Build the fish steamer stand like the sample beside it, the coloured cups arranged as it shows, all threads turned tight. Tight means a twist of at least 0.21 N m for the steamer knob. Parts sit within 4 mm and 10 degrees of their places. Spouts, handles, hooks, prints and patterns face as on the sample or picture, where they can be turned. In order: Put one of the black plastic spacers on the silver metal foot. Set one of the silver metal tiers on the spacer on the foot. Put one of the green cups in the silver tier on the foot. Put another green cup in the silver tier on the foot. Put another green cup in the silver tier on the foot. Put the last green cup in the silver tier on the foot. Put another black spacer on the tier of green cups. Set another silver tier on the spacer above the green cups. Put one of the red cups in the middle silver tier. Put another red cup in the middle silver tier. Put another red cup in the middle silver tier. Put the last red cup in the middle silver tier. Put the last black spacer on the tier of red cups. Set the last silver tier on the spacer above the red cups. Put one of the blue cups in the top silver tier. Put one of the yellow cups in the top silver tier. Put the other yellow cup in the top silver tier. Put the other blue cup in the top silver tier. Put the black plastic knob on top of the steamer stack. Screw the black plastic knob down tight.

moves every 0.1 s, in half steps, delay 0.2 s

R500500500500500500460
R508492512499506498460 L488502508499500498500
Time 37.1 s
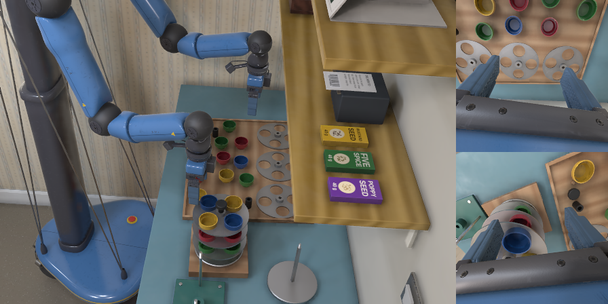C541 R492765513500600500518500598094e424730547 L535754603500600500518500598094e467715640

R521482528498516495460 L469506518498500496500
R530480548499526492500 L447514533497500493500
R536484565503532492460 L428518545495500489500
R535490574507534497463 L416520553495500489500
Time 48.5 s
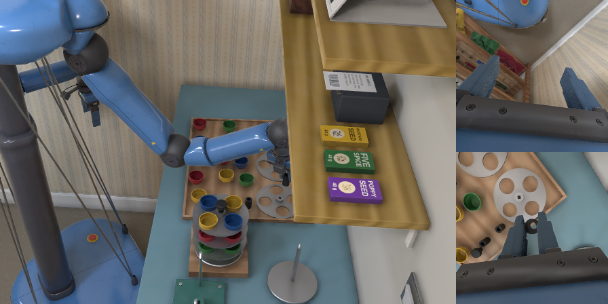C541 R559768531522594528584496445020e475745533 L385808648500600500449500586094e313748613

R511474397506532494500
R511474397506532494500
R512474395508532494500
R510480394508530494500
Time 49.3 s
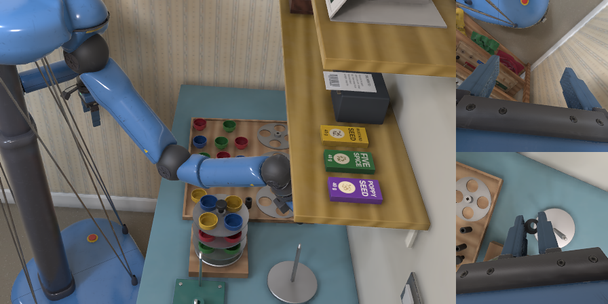C541 R564759484542588523549499413020e476737511 L385808648500600500449500586094e313748613

R492512451
R497506476
hold
hold
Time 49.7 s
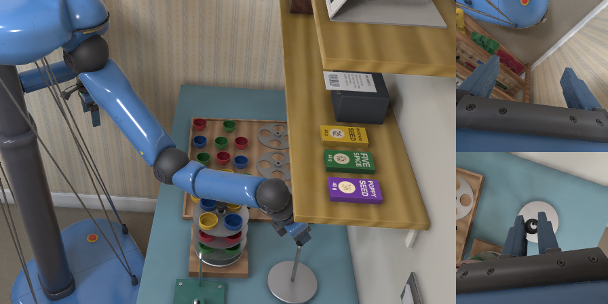C541 R562761469545586523546500411020e475732502 L385808648500600500448500586094e313748613

hold
hold
hold
R499500502
R502500507
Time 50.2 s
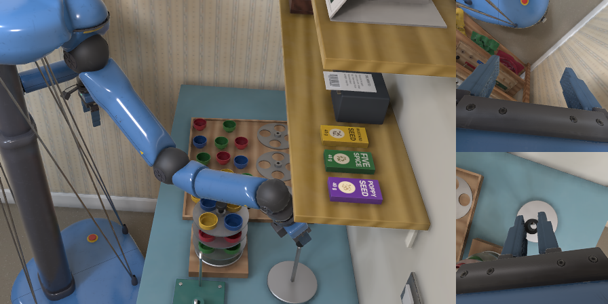C541 R562761469545586523546500411020e475732502 L385808648500600500449500586094e313748613

R505500510
R504504508
R499508502
R498510499
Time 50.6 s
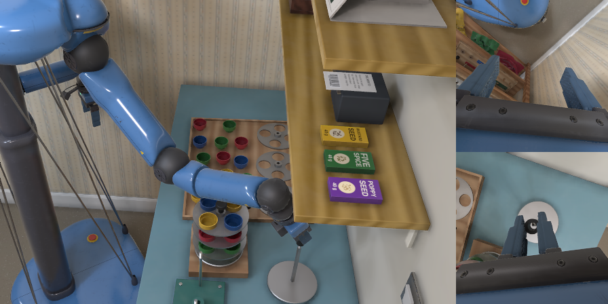C541 R563761470545586523546500411020e475732502 L385808648500600500449500586094e313748613

R498510499
R500510500
R500510500
R500510500
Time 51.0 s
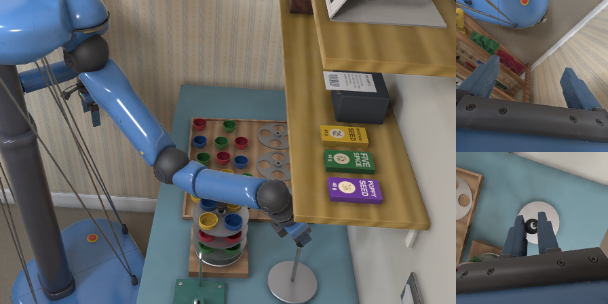C541 R563763471545586523546500411020e475733503 L385808648500600500449500586094e313748613

R500512500
R500510500
R500510500
R500510500
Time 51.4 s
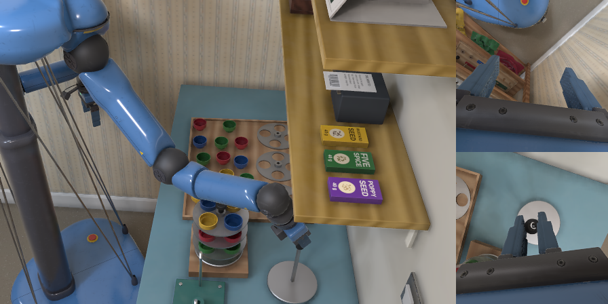C541 R563766471544587523546500411020e474734503 L385808648500600500449500586094e313748613

hold
hold
hold
hold
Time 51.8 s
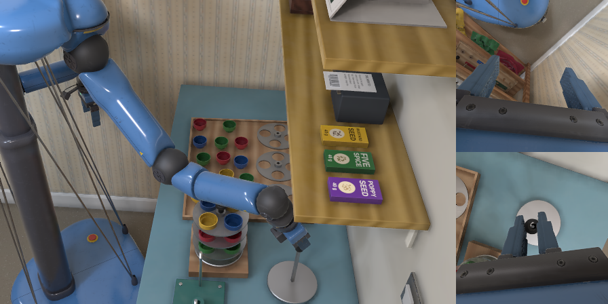C541 R563768471545586523546500411020e474734503 L385808648500600500449500586094e313748613

hold
R499498502
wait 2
R500518500
R500540500
R500556500
R500566500
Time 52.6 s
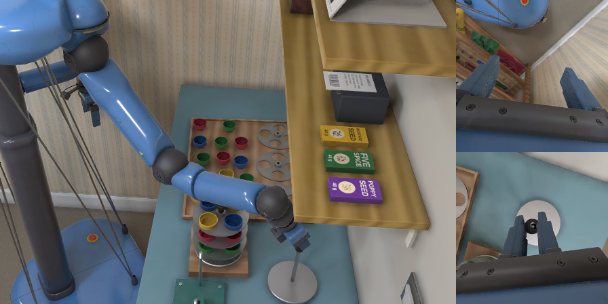C541 R563769471544587523546500411020e474734503 L385808648500600500449500586094e313748613

R499568502
R499566502
R500566500
R498566499
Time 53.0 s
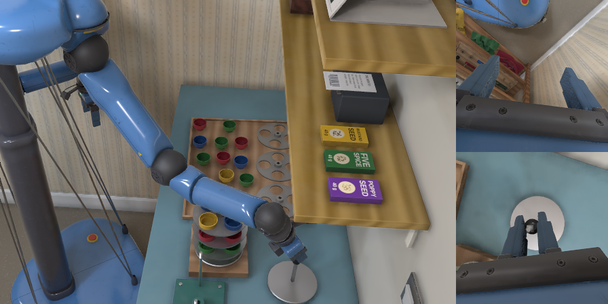C541 R563783471544586523546501411020e473736504 L385808648500600500449500586094e313748613

R498560499
R500550500
R500536500
R498522499
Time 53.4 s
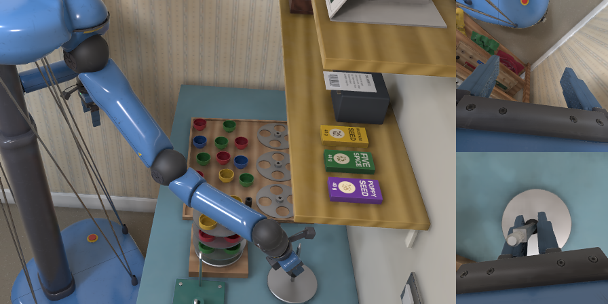C541 R563798471545586523546500411020e473736504 L385808648500600500448500586094e313748613

R498510499
hold
hold
R499498502499500502510
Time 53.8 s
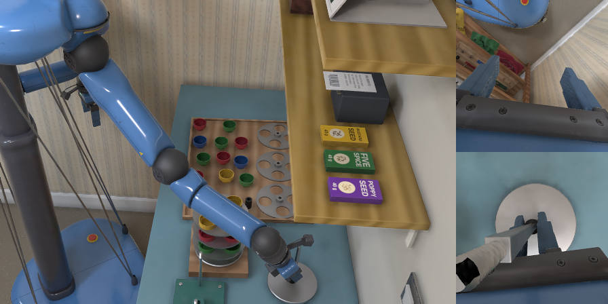C541 R563803471545586523546500411020e474734503 L385808648500600500448500586094e313748613

hold
hold
hold
R500494500
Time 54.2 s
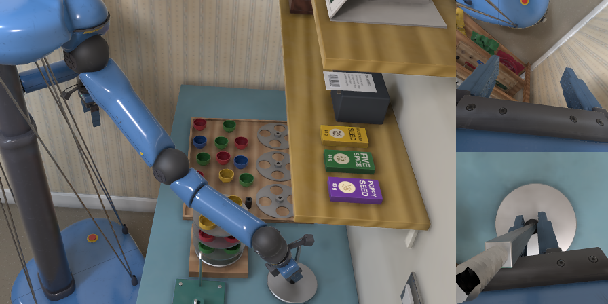C541 R563803471544587523546500411028e474734503 L385808648500600500449500586094e313748613

R501474498
R501450498
R500424500
R499404502
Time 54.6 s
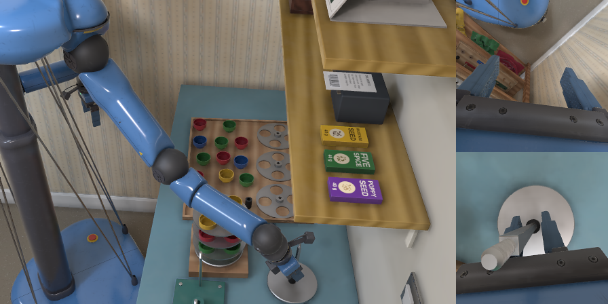C541 R563799470544587523546500411030e474735504 L385808648500600500449500586094e313748613

R501394504
R503396509
R506408527500498500500
R509428547500496500500
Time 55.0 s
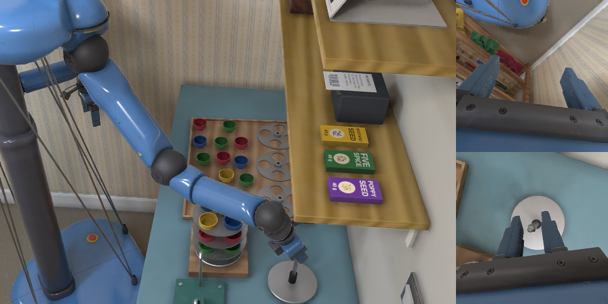C541 R563778471544587523546500411030e473736505 L385808648500600500449500586094e313748613

R508470576500494500500 L500500500
R505506598500494500500
R502524607502492501500
R502524607502492501507
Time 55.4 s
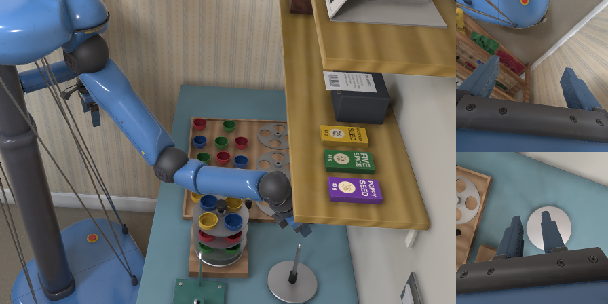C541 R564767484544587523548499412030e474738509 L385808648500600500448500586094e313748613

R501524605500494500500
R501524605500494500500
R501522605500494500500
R498520606500494500500
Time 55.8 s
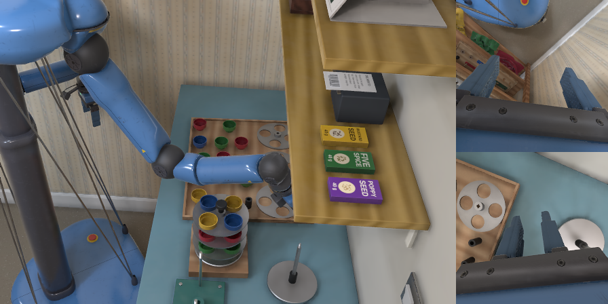C541 R565772508542587526553500415030e471746521 L385808648500600500449500586094e313748613

R498520606500494500500
R500520607500494500500
R498522606502494501500
R499522604502494501500
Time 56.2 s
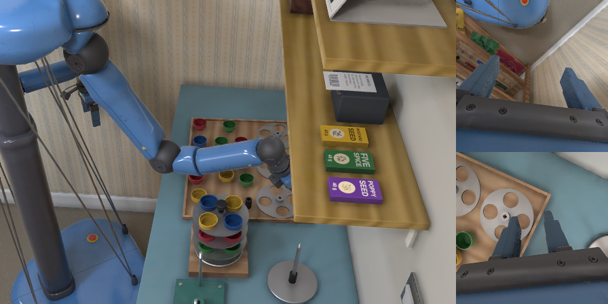C541 R565776528541587527556499417037e468751532 L385808648500600500449500586094e313748613

R501520605500494500500
R501520605500494500500
R498522606500494500500
R498520606500494500500
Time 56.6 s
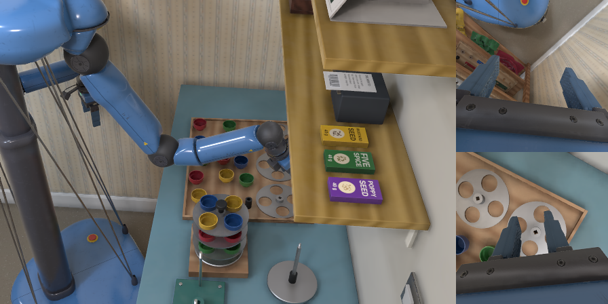C541 R565781552539587529560500420037e465753541 L385808648500600500449500586094e313748613

R499520604500494500500
R499520604503494499500
R499520604503494499500
R498520606500494500500
